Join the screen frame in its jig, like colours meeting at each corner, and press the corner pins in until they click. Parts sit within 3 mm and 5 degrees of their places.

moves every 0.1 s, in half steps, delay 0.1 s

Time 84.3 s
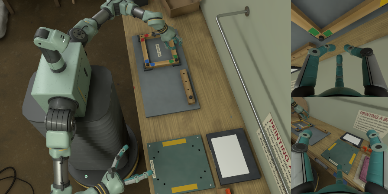C559 R477764333575525562551538423142t500418647i571541647m429541647e393806306 L530808521550587501487507599027t500522646i518490647m482489647e446767563

L525498347484506502500
L525500347483506504500e588524418
L525502347484506506500
L525506347486504511500
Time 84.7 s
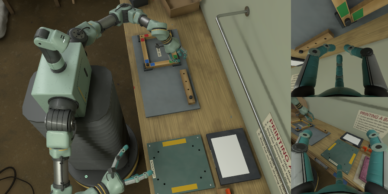C559 R477764333575525562551538423142t500418647i571541647m429541647e393806306 L535808497549587492489516598027t500522646i518490647m482489647e459772552

L527506348492504523500e601492385
L529510349498502534500e610468365
L530512352508502547500
L528516355515500557500
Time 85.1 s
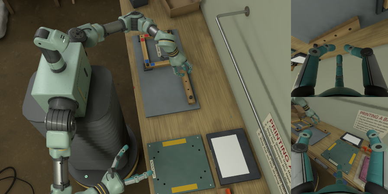C559 R477764333575525562551538423142t500418647i571541647m429541647e393806306 L539810473540591486489520597027t500522646i518490647m482489647e474772536

L525520369521500557500
L522524385521500551500
L514526414519500537500
L507526444513500525500
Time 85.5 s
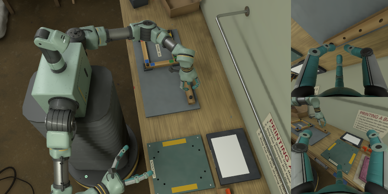C559 R477764333575525562551538423142t500418647i571541647m429541647e393806306 L544814450508600496485506599027t500522646i518490647m482489647e491762501

L503520473
L500512489
hold
hold
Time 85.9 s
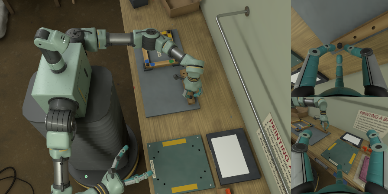C559 R477764333575525562551538423142t500418647i571541647m429541647e393806306 L544818445500600500485500599027t500522646i518490647m482489647e493761494

hold
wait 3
L498496504
L498496505
hold
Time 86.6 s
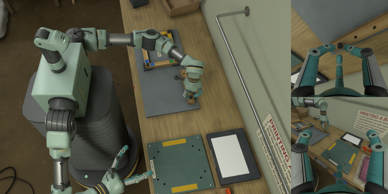C559 R477764333575525562551538423142t500418647i571541647m429541647e393806306 L544818445500600500485500599027t500522646i518490647m482489647e493761493

hold
hold
L497512501
L497526501
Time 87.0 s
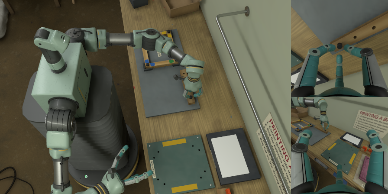C559 R477764333575525562551538423142t500418647i571541647m429541647e393806306 L544818445500600500485500599027t500522646i518490647m482489647e493761493

L497534501
L497532503
L497522503
L497514503
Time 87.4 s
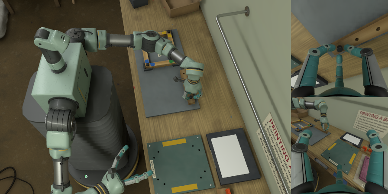C559 R477764333575525562551538423142t500418647i571541647m429541647e393806306 L544823445500600500485500599027t500522646i518490647m482489647e492765493

hold
hold
hold
hold
Lt500496500i495503500m505503500
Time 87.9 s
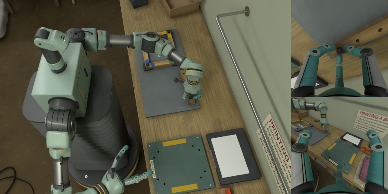C559 R477764333575525562551538423142t500418647i571541647m429541647e393806306 L544824445500600500485500599027t500522646i518490647m482489647e492765493

hold
Lt500496500
Lt500496501i495503500m505503500
Lt500496501i495503500m505503500
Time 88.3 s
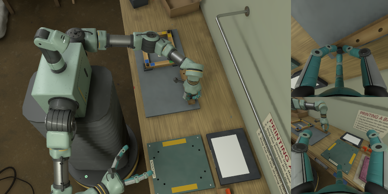C559 R477764333575525562551538423142t500418647i571541647m429541647e393806306 L544824445500600500485500599016t500517647i513493647m486492647e492765493

Lt500495500i498501500m503502500
Lt500494496i492504495m508505495
Lt500485491i480511486m520512486
Lt500477485i471517476m529517476
Lt500476485i469517475m531518475
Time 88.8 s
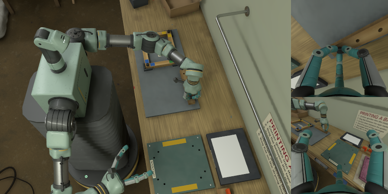C559 R477764333575525562551538423142t500418647i571541647m429541647e393806306 L544824445500600500485500599012t500515646i511494646m488493647e492765493

L497490501t500476485m531518475
L497480501
L499460502
L499438502
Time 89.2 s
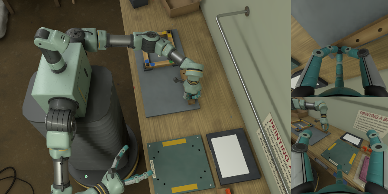C559 R477764333575525562551538423142t500418647i571541647m429541647e393806306 L544823445500600500485500599011t500514646i511494646m488493646e492764493

L490428518498500495500
L475434542491500485500
L459450569485500474500
L445466591482500462500
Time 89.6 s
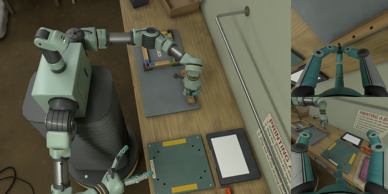C559 R477764332575525562551538423142t500418647i571541647m429541647e393806306 L543813447504600498485503599011t500514646i511494646m488493646e491760503

L437476603479500454500
L430480616480500450500
L423484621484500447500
L420486629490498452500
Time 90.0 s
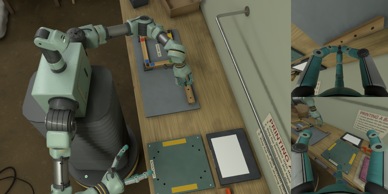C559 R477764333575525562551538423142t500418647i571541647m429541647e393806306 L535810463528595488487516598011t500514646i511494646m488493646e479768532

L417488630497498462500
L419490630503498473500
L421492631509498484500
L423494630514496493500
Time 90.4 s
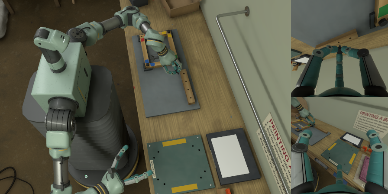C559 R477764333575525562551538423142t500418647i571541647m429541647e393806306 L523808483547587487490520597011t500514646i511494646m489493646e459770553

L423496630517496496500
L423496630518496499500
L423498630518496499500
L428500634520494500500
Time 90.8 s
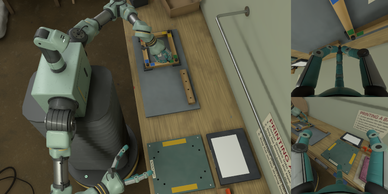C559 R477764333575525562551538423142t500418647i571541647m429541647e393806306 L513808501550586494489513598011t500514646i511494646m489493646e446766563

L432502636520494500500
L431502633519494506500
L426502629519496512500
L423502626515496526500
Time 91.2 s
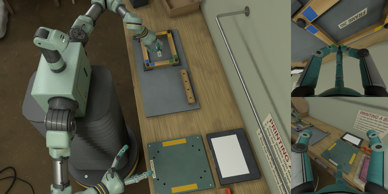C559 R477764333575525562551538423142t500418647i571541647m429541647e393806306 L502808522550587504486503599011t500514646i511494646m489493646e427758572

L422504628509496539500
L426508629501496553500
L428510630493498560500
L436514621485500559500
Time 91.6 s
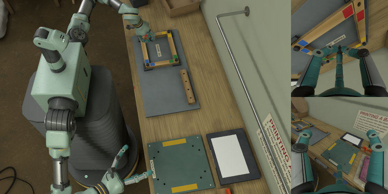C559 R477764333575525562551538423142t500418647i571541647m429541647e393806306 L488810544530595511484494599011t500514646i511494646m489493646e411747576

L443516604482500551500
L457518579484500537500
L467520555490500524500
L479516532494500513500i469516476m531518474
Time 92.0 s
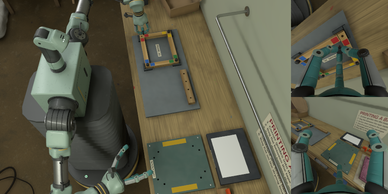C559 R477764333575525562551538423142t500418647i571541647m429541647e393806306 L479813559504600502485499599011t500514646i511494646m489493646e409746576

hold
hold
hold
hold
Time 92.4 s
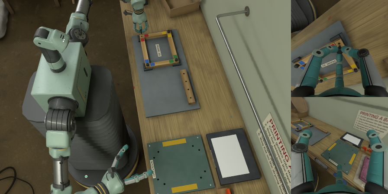C559 R477764333575525562551538423142t500418647i571541647m429541647e393806306 L477815562500600500485500599011t500514645i511494646m489493646e409746576

hold
hold
L499498497
L500498496
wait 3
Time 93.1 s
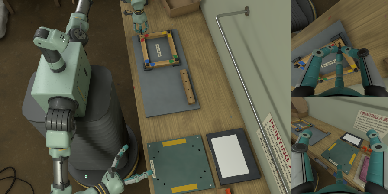C559 R477764333575525562551538423142t500418647i571541647m429541647e393806306 L477815562500600500485500599011t500514645i511494646m489493646e409746576

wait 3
L498506499
L498516499
L498522499
L498524499
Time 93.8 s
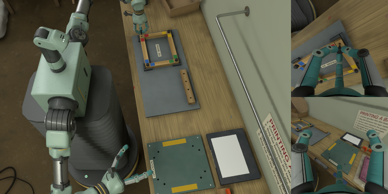C559 R477764333575525562551538423142t500418647i571541647m429541647e393806306 L478816562500600500485500599011t500514645i511494646m489493646e409746576

L498522499
L498520499
L498514499
hold
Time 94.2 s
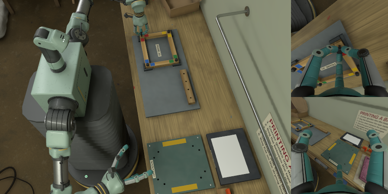C559 R477764333575525562551538423142t500418647i571541647m429541647e393806306 L478820562500600500485500599011t500514645i511494646m489493646e410747576

hold
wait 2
L499500497t500477486i469515476
L500500496
L500506496
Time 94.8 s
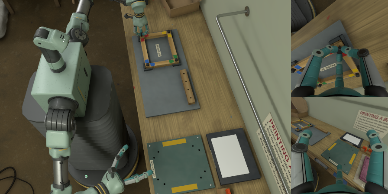C559 R477764333575525562551538423142t500418647i571541647m429541647e393806306 L478821562500600500485500599011t500514645i511494646m489493646e410747576

L499510497
L498516499
L497522501
L497526501
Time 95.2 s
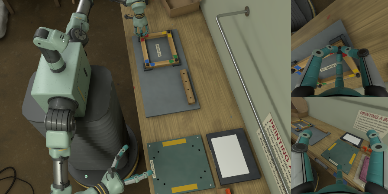C559 R477764333575525562551538423142t500418647i571541647m429541647e393806306 L478822561500600500485500599011t500514645i511494646m489493646e411748576

L497524501
L497522501
hold
L500508500
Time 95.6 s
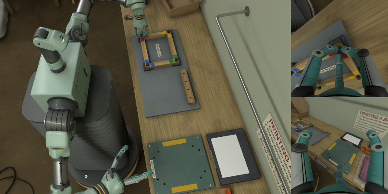C559 R477764333575525562551538423142t500418647i571541647m429541647e393806306 L478825562501600500485500599011t500514645i511494646m489493646e411748576

L498498499
L498496499
hold
hold
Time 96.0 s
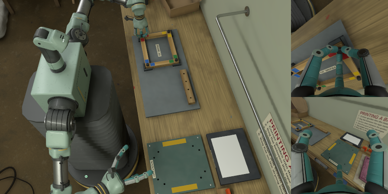C559 R477764333575525562551538423142t500418647i571541647m429541647e393806306 L478825562500600500485500599011t500514645i511494646m489493646e411748576

hold
Lt500482491i475512484m525514482
Lt500494497i491504495m509505495
Lt500501500i501500500m499500500
Lt500502500i502499500m499499500
Lt500503500i502499500m498499500
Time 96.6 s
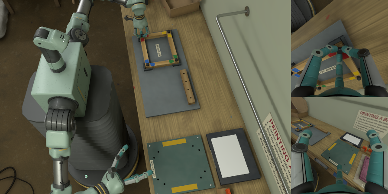C559 R477764333575525562551538423142t500418647i571541647m429541647e393806306 L478825562500600500485500599015t500516646i513493646m487492647e411748576

Lt500504500i503498500m497498500
Lt500509500i509495500m491495500
Lt500507500i508495500m492496500
Lm495497500
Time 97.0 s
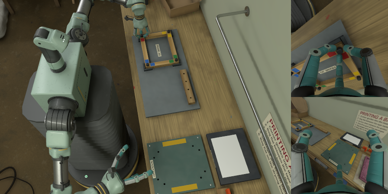C559 R477764333575525562551538423142t500418647i571541647m429541647e393806306 L478825562500600500485500599027t500522646i518490646m482489647e411748576

hold
hold
L498488499
L498474499
L500452500
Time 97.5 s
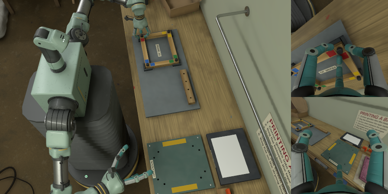C559 R477764333575525562551538423142t500418647i571541647m429541647e393806306 L478824562500600500485500599034t500525646i522487646m479487647e411748576

L500436500
L499424502507500490500
L499418502511500479500
L501412507519500467500e445466502
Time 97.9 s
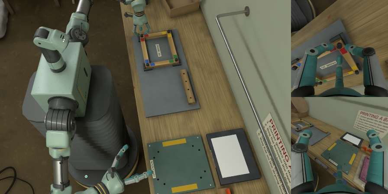C559 R477764333575525562551538423142t500418647i571541647m429541647e393806306 L478815562502600501485499599034t500525646i522487646m479487647e408745576

L507408510522500459500
L512410516526500457500
L519412521526500457500
L521424522524500460500
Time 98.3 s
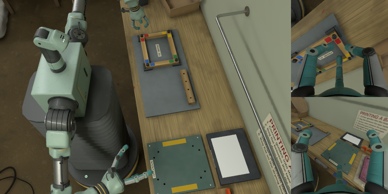C559 R477764333575525562551538423142t500418647i571541647m429541647e393806306 L480802564523596514484490598034t500525646i522487646m479487647e398740576

L521434522520500465500
L516450518515500471500
L511462514511500479500
L507476510
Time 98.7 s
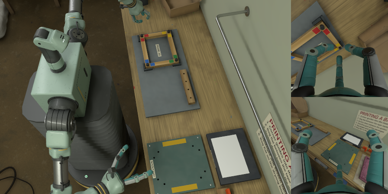C559 R477764333575525562551538423142t500418647i571541647m429541647e393806306 L484792568540589523481483597034t500525646i522487646m479487647e393737575

hold
hold
hold
L498498499
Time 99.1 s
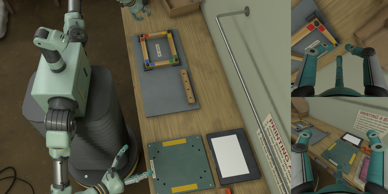C559 R477764333575525562551538423142t500418647i571541647m429541647e393806306 L485790569543587525480481596034t500525646i522487646m479487647e393737575

hold
hold
hold
hold
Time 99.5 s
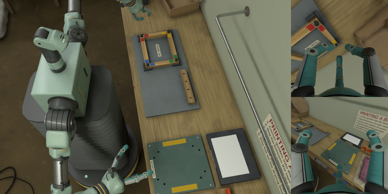C559 R477764333575525562551538423142t500418647i571541647m429541647e393806306 L485790569543587525480481596034t500525646i522487646m479487647e393737575

hold
hold
hold
hold
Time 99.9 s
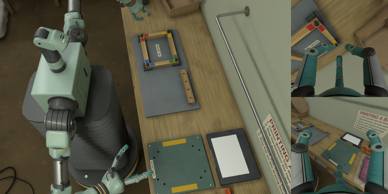C559 R477764333575525562551538423142t500418647i571541647m429541647e393806306 L485790569543587525480481596034t500525646i522487646m479487647e393737575

done
